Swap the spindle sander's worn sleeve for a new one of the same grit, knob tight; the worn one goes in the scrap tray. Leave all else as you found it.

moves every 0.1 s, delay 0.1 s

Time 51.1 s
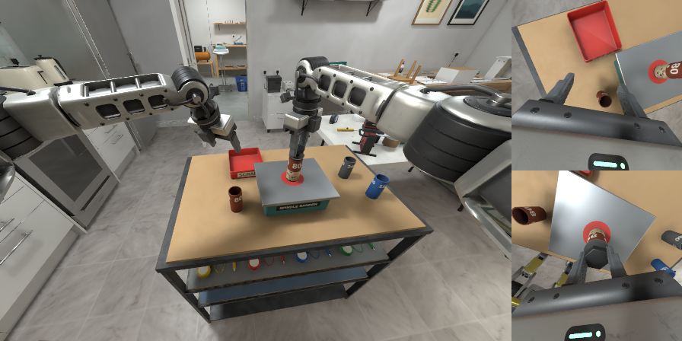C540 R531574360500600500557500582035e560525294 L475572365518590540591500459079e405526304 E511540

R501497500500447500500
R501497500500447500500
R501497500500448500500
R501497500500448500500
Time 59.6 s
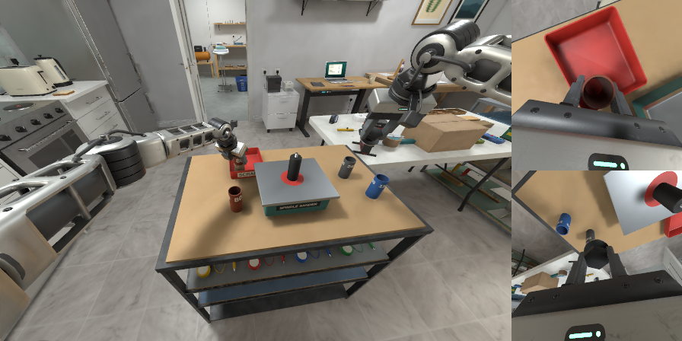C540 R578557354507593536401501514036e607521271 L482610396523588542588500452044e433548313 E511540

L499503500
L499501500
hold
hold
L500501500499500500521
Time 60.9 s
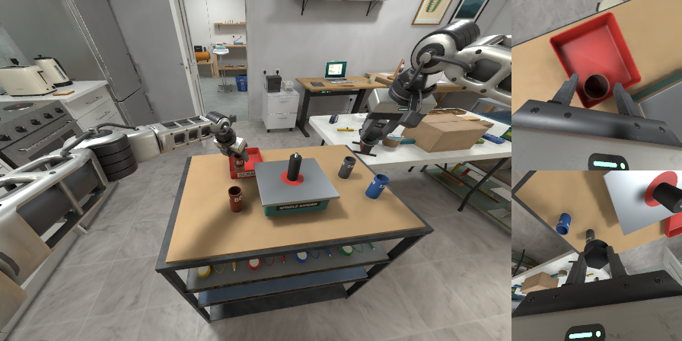C540 R578557354507593536401501514036e607521271 L482598394523588542588500452065e427541313 E511540

L497477463499497500500
L497492451499495501505
L498499447499495501500
L498502447498496500504
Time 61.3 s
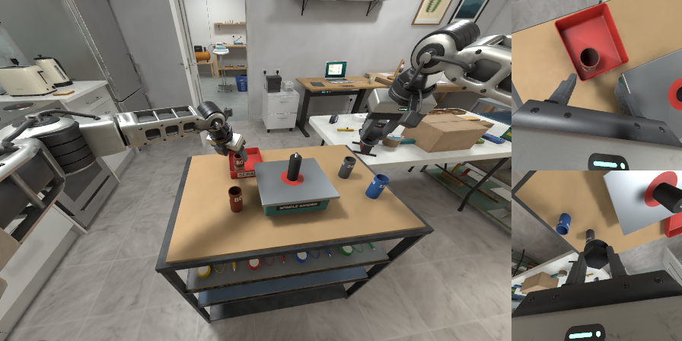C540 R578557354507593536401501514036e607521271 L480592372519588543591500458075e412536308 E511540

L498503447498496500500
L498503446498496500503
L498503446498496501500e484499490
L499503451499496501500e489498493
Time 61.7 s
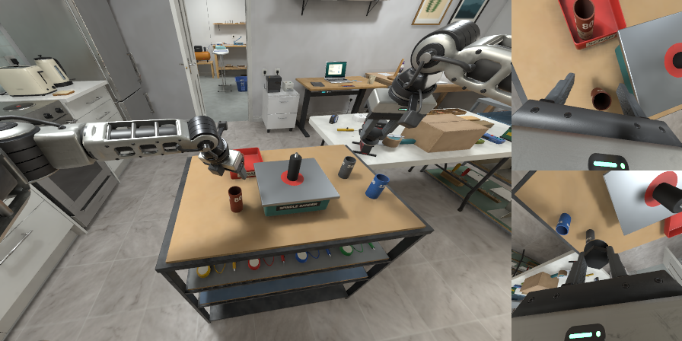C540 R578557354507593536401501514036e607521271 L479593351517589542593500463078e403536303 E511540

L499502460499496500500e493498495
L499502473e497500497
L500501488e500502499
L500501497499500501503
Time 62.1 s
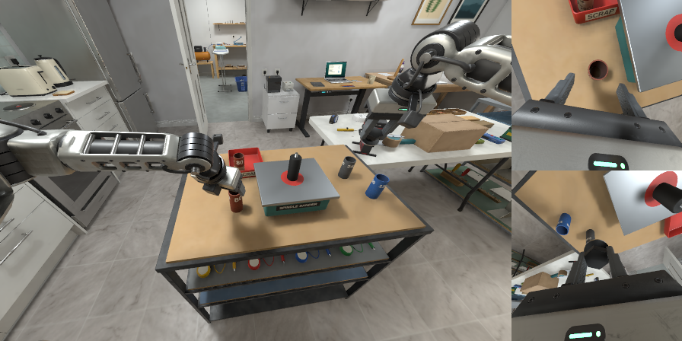C540 R578557354507593536401501514036e607521271 L479593339515589542594500467078e400536301 E511540

hold
L500500501500500500500
hold
L500500500
hold
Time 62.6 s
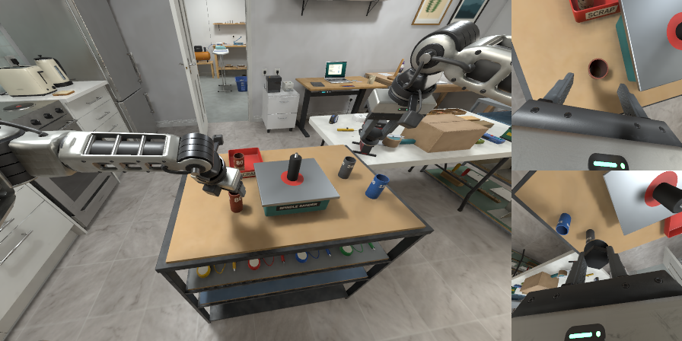C540 R578557354507593536401501514036e607521271 L479593339515590542594500467081e401536301 E511540

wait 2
L503512506500500500495
L505524512500500500483
L506533516
L507535517500500500496
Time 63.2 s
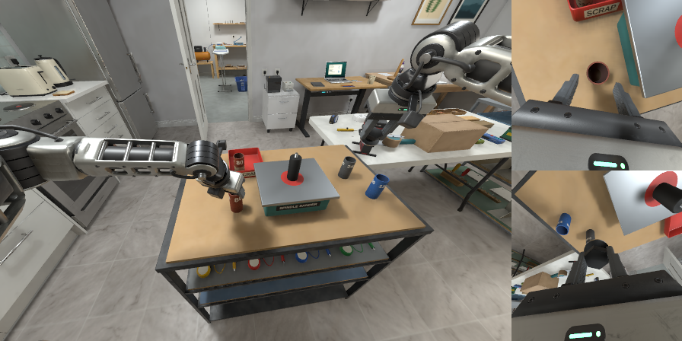C540 R578557354507593536401501514036e607521271 L481603343515590542594500467064e404541303 E511540

L506530515
L504522510
L502512505
hold
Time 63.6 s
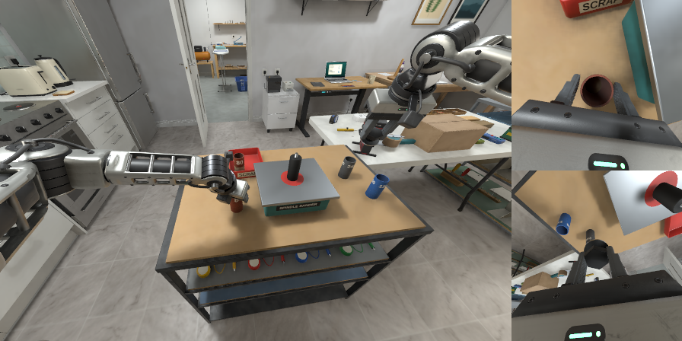C540 R578557354507593536401501514036e607521271 L483613348514590542594500467060e408546304 E511540

hold
L500499499500500500480
hold
hold
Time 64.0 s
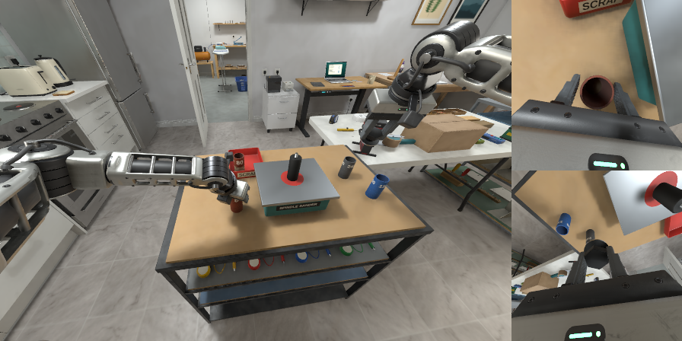C540 R578557354507593536401501514036e607521271 L483613348514590542594500467043e408546304 E511540

hold
hold
L500500500500500500494
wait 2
L500487500500500500505e498490501
L501472501
L504459502500501500500
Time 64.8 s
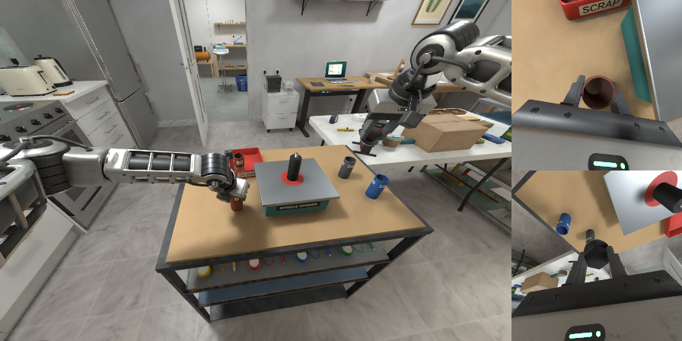C540 R578557354507593536401501514036e607521271 L483607348514590542594500467043e407542305 E511540

L509452503500502500500
L516451505500504500500
L523452506500506500500
Re500500500 L526453507500506500500e520476510
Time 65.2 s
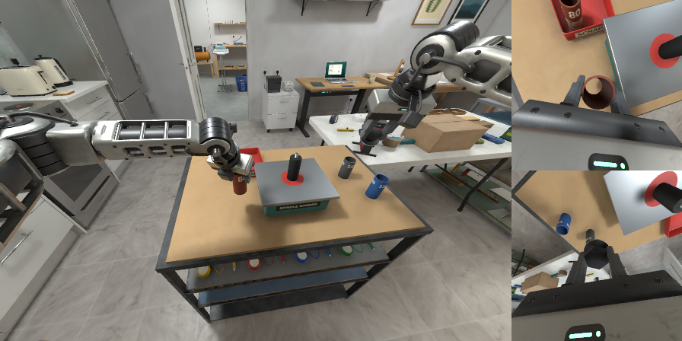C540 R578557354507593536401502514036e607521271 L490585350517590541592500461043e411534308 E511540

L528455508500506500500
L532457509500507500500
L535461510500508500500
L540468511500509499500
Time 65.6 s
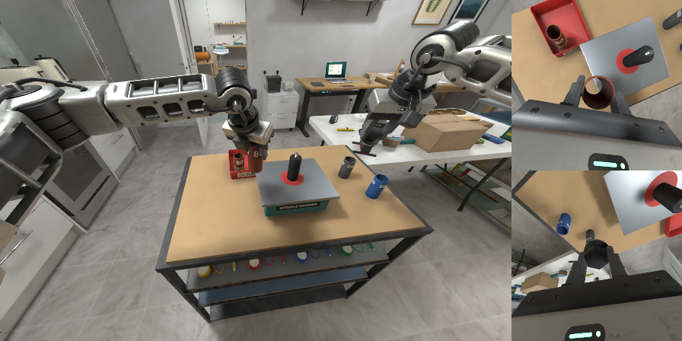C540 R578557354507593536401502514036e607521271 L503566354521590539587500451043e423524312 E511540

L545476512500510499500
L549485514501508500500
L549494514501505500500
L541501512
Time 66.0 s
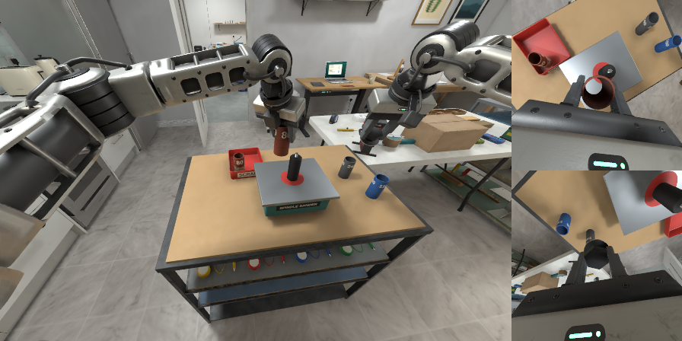C540 R578557354507593536401502514036e607521271 L524559359526590536581500441043e444521315 E511540

L529503509
L514503505
hold
hold
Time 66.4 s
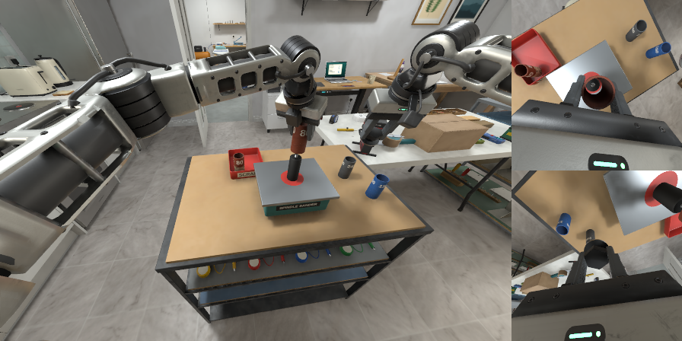C540 R578557354507593536401501514036e606521271 L532560362526590536581500441043e452521314 E511540

hold
hold
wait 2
L500508500
L500516501
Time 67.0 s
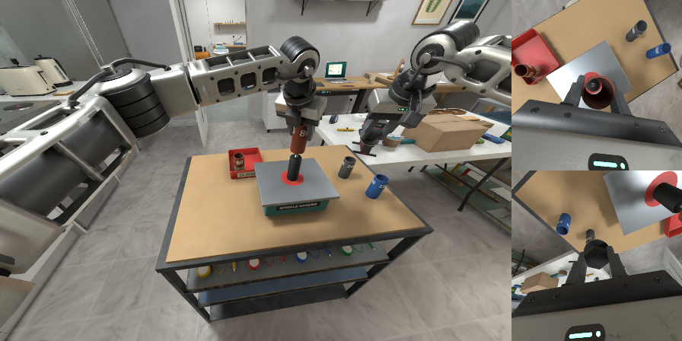C540 R578557354507593536401501514036e607521271 L532560362526590536581500441043e452522314 E511540

L500517501
L500514500
L500514500
L500516500
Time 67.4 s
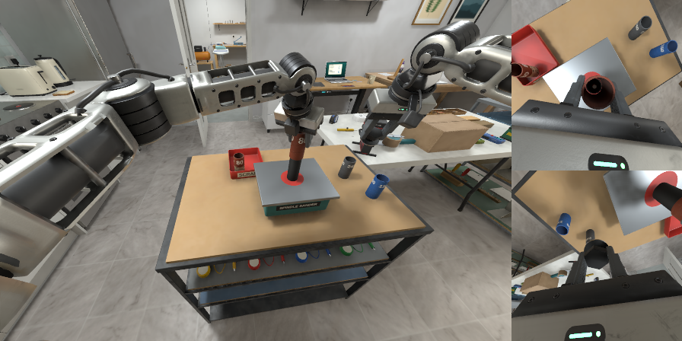C540 R578557354507593536401501514036e607521271 L532567362526590536581500441043e451526315 E511540

L500525500
L500533500
L500535500
L500532500
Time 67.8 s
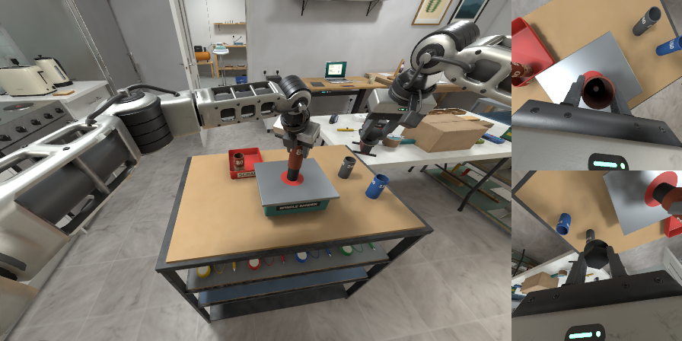C540 R578557354507593536401501514036e607521271 L532579362526590536581500441043e451532315 E511540

L500525500
L500516500
L500507500
hold
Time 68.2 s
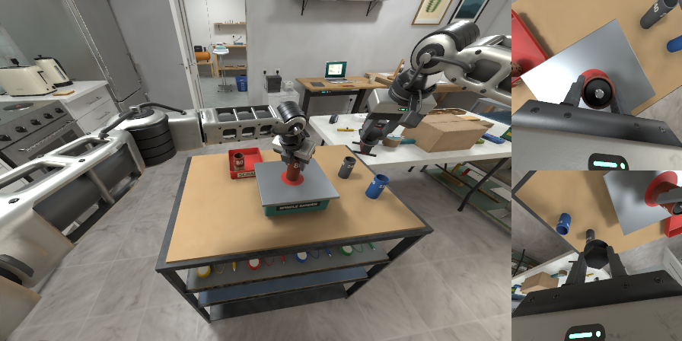C540 R578557354507593536401501514036e607521271 L532589362526590536581500441043e451536315 E511540

hold
L500501500500500500523
hold
hold
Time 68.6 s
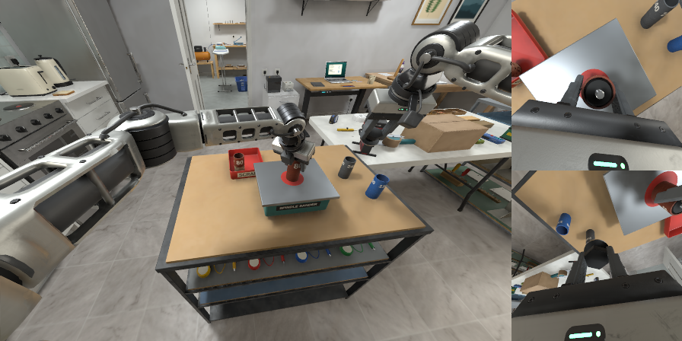C540 R578557354507593536401501514036e607521271 L532589362526589536581500441066e451536315 E511540

hold
L499493498
L497480495
L494466493
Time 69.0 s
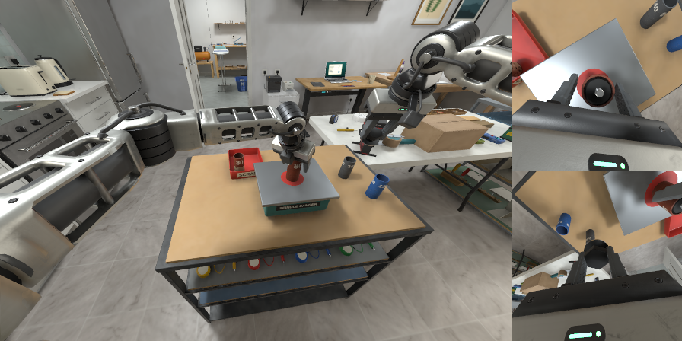C540 R578557354507593536401501514036e607521271 L532585361526589536581500441066e450534315 E511540

L490456491
R494501500499499500500 L479460492499499500503
R483503502496496500500 L463474497499496500500e465482498
R469505504493494499500 L451488501499494501506e458490496
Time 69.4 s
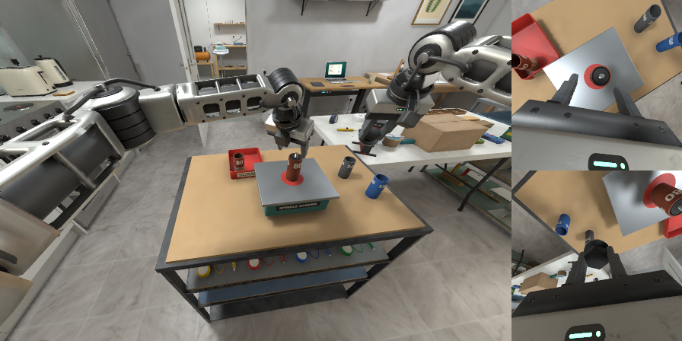C540 R575558354505594534401501511036e604521273 L522569358525589537583500443069e439525315 E511540

R459507505490492499500 L446496503499494501500
R454508506488490500500 L445499504500494500503
R453509506488490500500 L445500504500494500500
R454509505489491500500 L446500504499494500503
